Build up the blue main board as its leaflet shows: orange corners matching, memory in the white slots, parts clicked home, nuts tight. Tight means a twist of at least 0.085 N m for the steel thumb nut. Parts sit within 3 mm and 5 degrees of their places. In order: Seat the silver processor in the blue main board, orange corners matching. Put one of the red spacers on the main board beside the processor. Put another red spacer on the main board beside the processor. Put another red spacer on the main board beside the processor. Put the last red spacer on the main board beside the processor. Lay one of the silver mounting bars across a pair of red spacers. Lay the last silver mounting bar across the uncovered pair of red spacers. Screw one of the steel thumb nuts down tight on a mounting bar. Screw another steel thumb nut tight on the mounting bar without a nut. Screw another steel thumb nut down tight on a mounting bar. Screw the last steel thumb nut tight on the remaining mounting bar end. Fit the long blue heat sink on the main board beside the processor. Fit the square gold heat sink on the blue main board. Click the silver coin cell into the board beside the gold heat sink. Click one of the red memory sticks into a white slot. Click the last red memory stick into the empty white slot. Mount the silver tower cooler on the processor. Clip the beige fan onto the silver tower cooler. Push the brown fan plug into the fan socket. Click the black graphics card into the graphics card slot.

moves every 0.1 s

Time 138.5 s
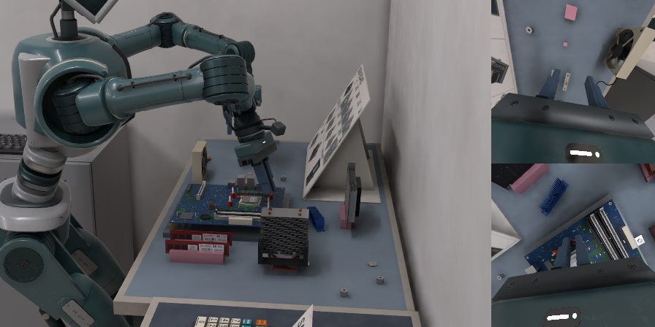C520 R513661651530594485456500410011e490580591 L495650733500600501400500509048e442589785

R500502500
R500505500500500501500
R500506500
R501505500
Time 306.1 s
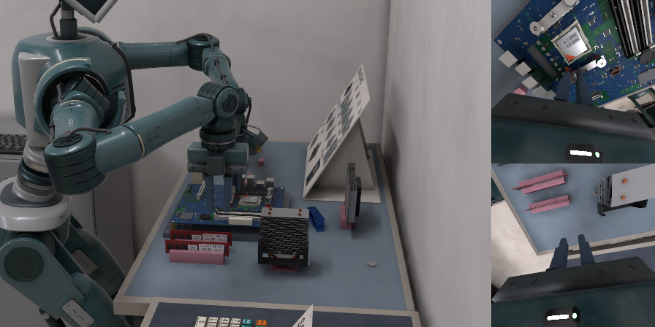C520 R486643582499600500600501492021e431602535 L492665669500600501415501447013e471595739

L501500500500556500500
L501499500500556500500
L501499500500557500500e500501500
L500499500500557500500
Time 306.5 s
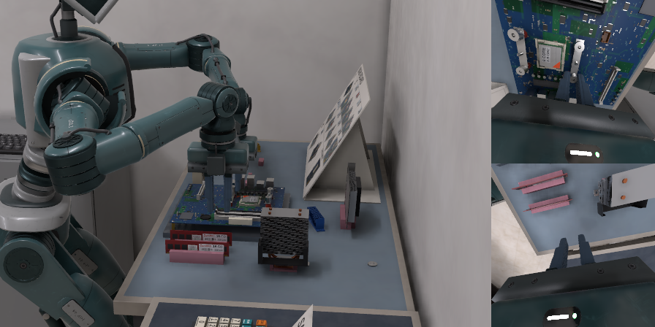C520 R486643582499600500600501492021e431602535 L492665669500600501403499526013e471596739

L500499500500556500500
L500499500500557500500e500500500
L500499500500557500500
L500499500500557500500
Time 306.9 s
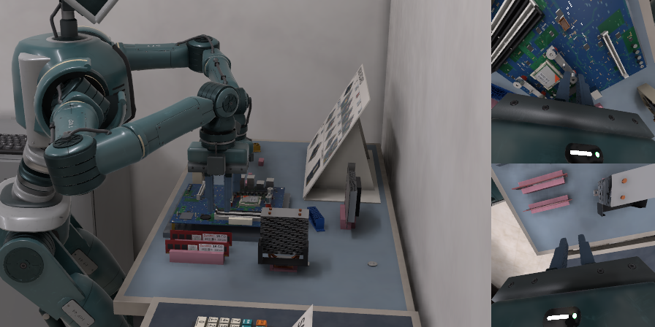C520 R487643582499600500600501492021e431602535 L492665669500600501454499589013e471597739

L500499500500556500500e500500500
L500499500500556500500
L500499500500556500500e500499500
L500499500500556500500
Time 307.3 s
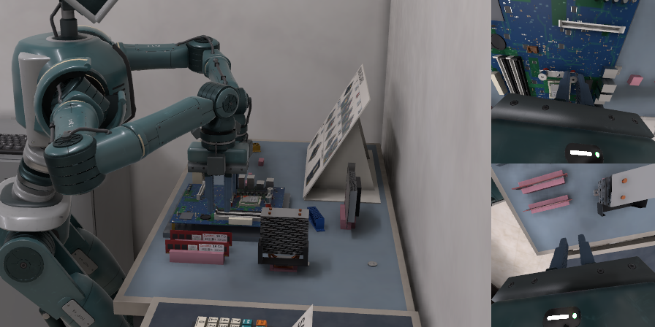C520 R487643582499600500600501492021e431602535 L492665669500600501534499594013e471597739

L500499500500557500500
L500499500500557500500e500498499
L500499500500552500500
L500499500500534500500
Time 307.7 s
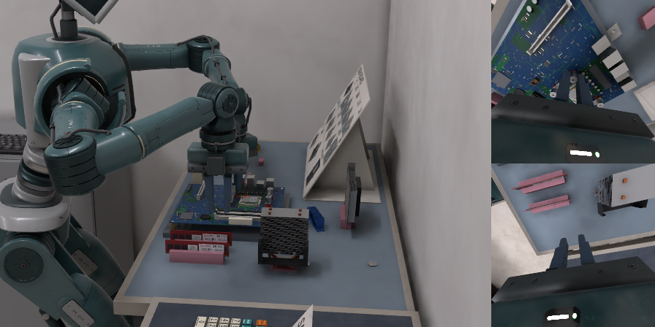C520 R486643582499600500600501492021e431602535 L492665669500600501590500543013e471597739

hold
L500499500500502500500
hold
L500499500500500500510
L500499500500500500509
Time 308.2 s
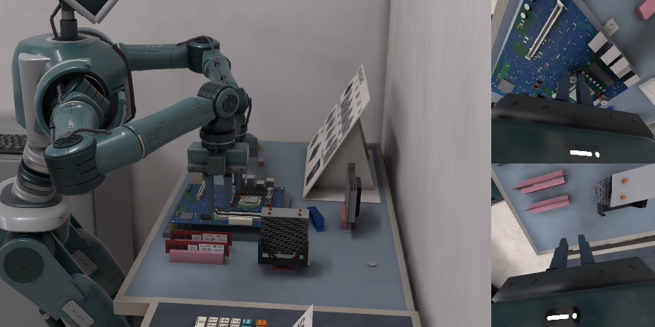C520 R487643582499600500600501492021e431602535 L492665669500600501592500539013e471597739

hold
hold
L500501500500496500500
L500501500500477500500
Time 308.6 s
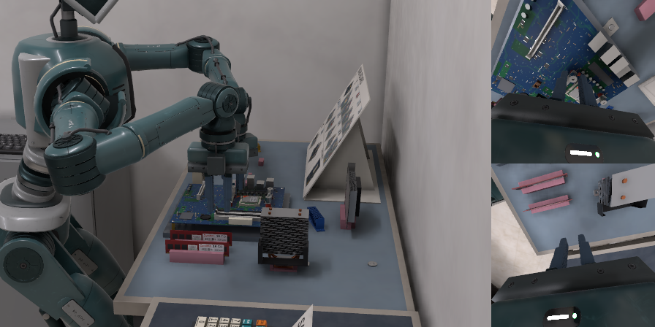C520 R486643582499600500600501492021e431602535 L492665669500600501591500541022e471597739

L500500500500456500500
L500500500500446500500e500496499
L500500500500444500500
L500500500500443500500
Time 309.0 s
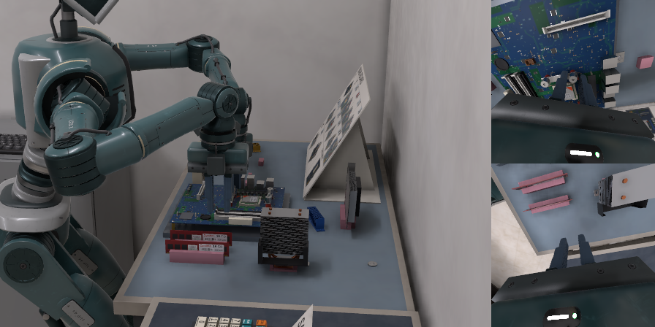C520 R486643582499600500600501492021e431603535 L492665669500600501542499591022e471596739

L500500500500443500500
L500500500500444500500e500499500
L500500500500443500500
L500500500500444500500e500496499
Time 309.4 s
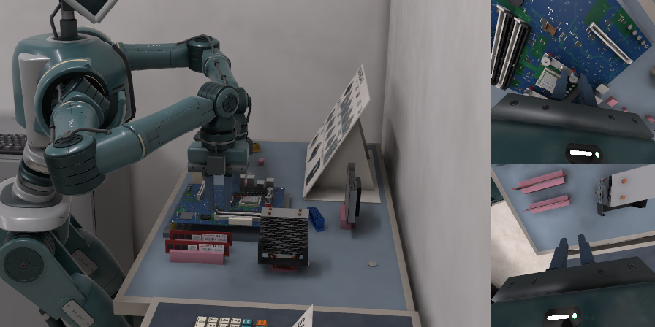C520 R487643582499600500600501492021e431602535 L492665669500600501461499592022e471597739

L500501500500444500500
L500500500500443500500
L499500500500444500500e500499500
L500500500500444500500
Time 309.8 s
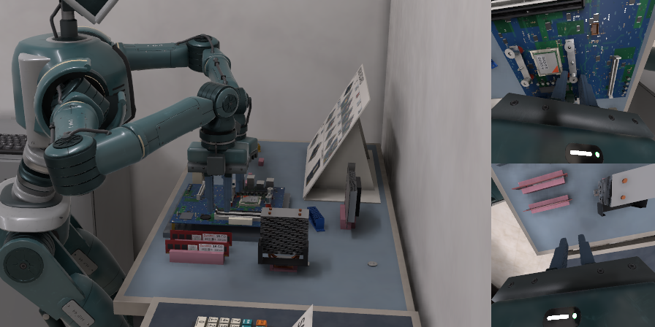C520 R487643582499600500600501492021e431602535 L492665669500600501405500533022e471596739

L500500500500444500500e500497499
L500500500500444500500
L500500500500444500500
L500500500500444500500e500497499
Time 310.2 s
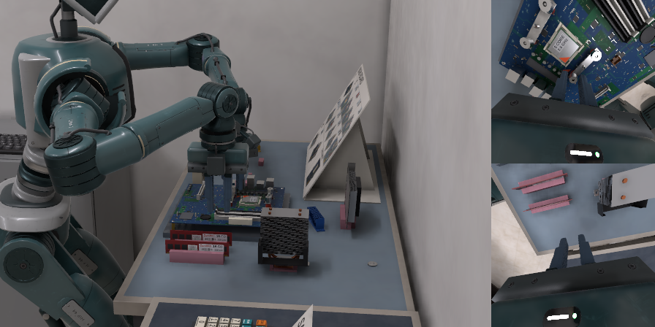C520 R486643582499600500600501492021e431603535 L492665669500600501412501453022e471595739

L500500500500443500500
L500499500500444500500
L500500500499443500500e500498500
L500500500499443500500
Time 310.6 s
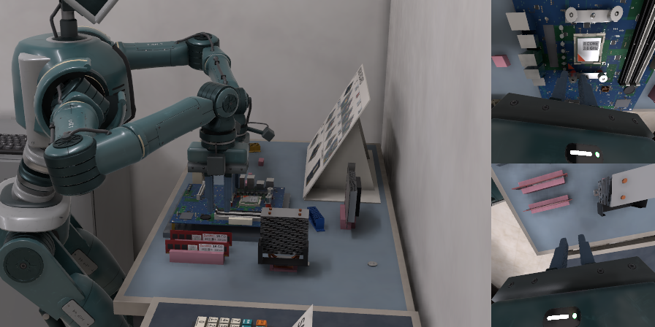C520 R487643582499600500600501492021e431602535 L492665669500600501476501403022e471594739

L500500500500444500500
L500500500500444500500e500497499
L500500500500443500500
L500500500500445500500
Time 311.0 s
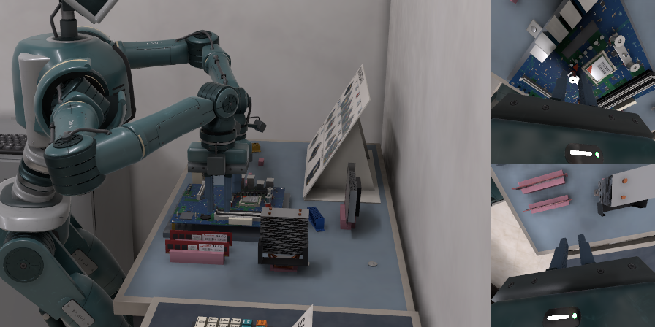C520 R486643582499600500600501492021e431602535 L492665669500600501556501417022e471593738

L500500500500444500500e500497499
L500500500500444500500
L500500500500448500500
L500500500500467500500
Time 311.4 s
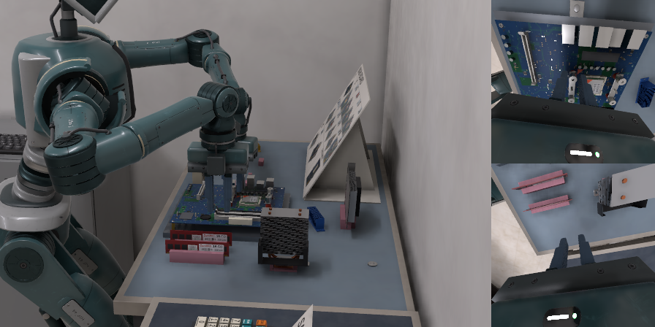C520 R486643582499600500600501492021e431602535 L492665669500600501598500482022e471593738

L500500500500487500500
hold
hold
L500500500500501500486
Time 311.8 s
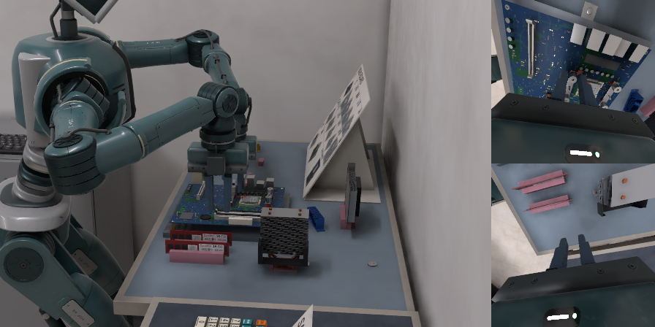C520 R486643582499600500600501492021e431602535 L492665669500600501600500494022e471593738

hold
hold
hold
L500500500500503500500
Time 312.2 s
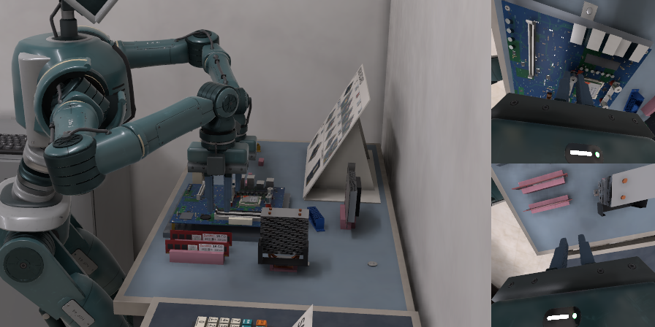C520 R486643582499600500600501492021e431602535 L492665669500600501600500493013e471593738

L500500500500523500495e500498499
L500500500500544500500
L500500500500554500500
L500500500500556500500e500502501
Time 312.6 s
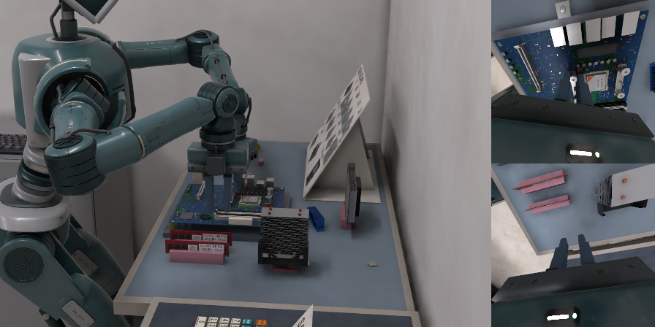C520 R486643582499600500600501492021e431602535 L492665669500600501583501444013e471593738

L500500500500557500500
L501499500500556500500
L501499500500556500500e500501500
L501499500500556500500
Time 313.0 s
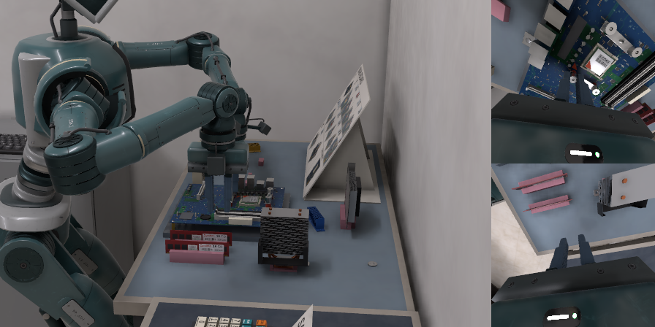C520 R486643582499600500600501492021e431602535 L492665669500600501514501401013e471594739

L501499500500556500500
L501499500500557500500e500500500
L501499500500557500500
L500499500500556500500
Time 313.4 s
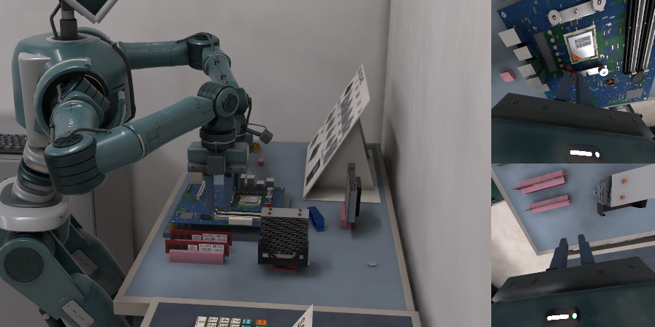C520 R487643582499600500600501492021e431602535 L492665669500600501436501423013e471595739

L500499500500556500500
L500499500500556500500e500500500
L500499500500557500500
L500499500500557500500
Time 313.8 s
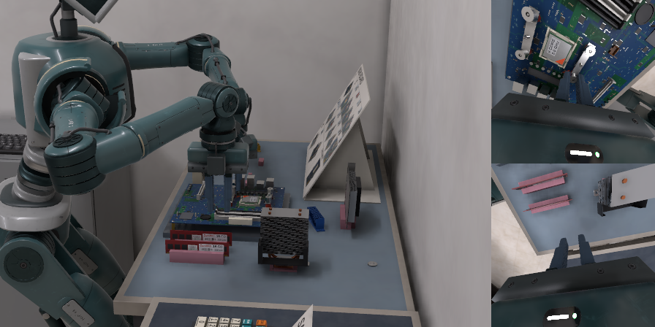C520 R487643582499600500600501492021e431602535 L492665669500600501400500494013e471596739

L500499500500557500500e500500500
L500499500500557500500
L500499500500557500500
L500499500500556500500e500498499
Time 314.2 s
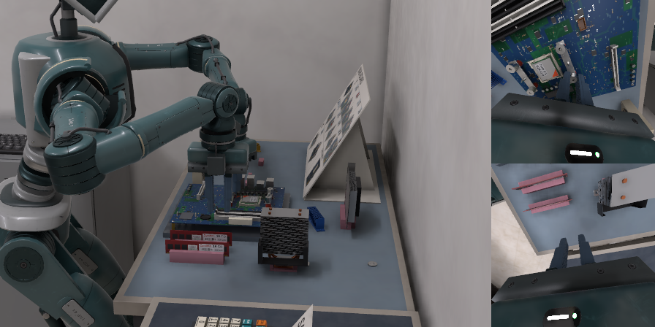C520 R487643582499600500600501492021e431602535 L492665669500600501429499571013e471597739

L500499500500556500500
L500499500500556500500
L500499500500557500500
L500499500500556500500e500499500
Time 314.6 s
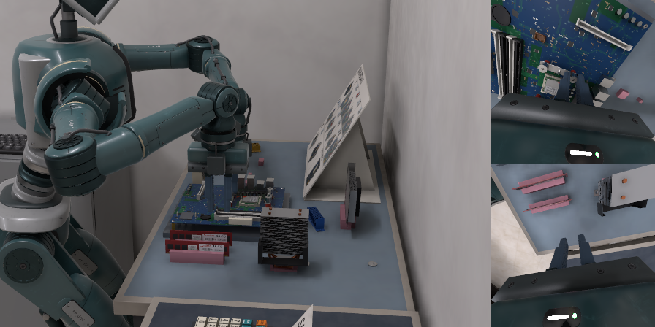C520 R487643582499600500600501492021e431603535 L492665669500600501505499600013e471597739

L500499500500556500500
L500499500500556500500
L500499500500557500500e500500500
L500499500500552500500
